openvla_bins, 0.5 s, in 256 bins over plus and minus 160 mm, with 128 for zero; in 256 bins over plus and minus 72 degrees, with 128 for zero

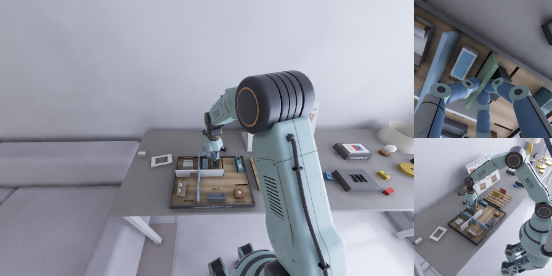R 31 105 765, 0 73 68, 100 -1 2, 2, tips 0 -13 146, 6 4 145, -5 4 146. Base. Camera 692, 0 -72 -69

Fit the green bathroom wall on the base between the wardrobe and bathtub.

126 130 132 127 129 127 0 128 128 128 128 128 128 128 128 128 128 128 128
